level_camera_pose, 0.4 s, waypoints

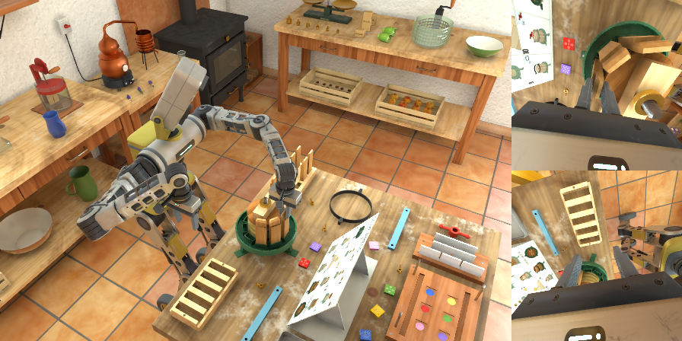R -257 1006 880, 0 100 0, -86 0 50, 58. L 75 1141 1032, 0 100 0, -86 0 51, 17. Base. Camera 1358, -2 67 75, 100 3 0
R436752470500600500414500550058 L519785508500600500414500551017 B500500500

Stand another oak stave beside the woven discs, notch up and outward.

L520776511500600500409500542025
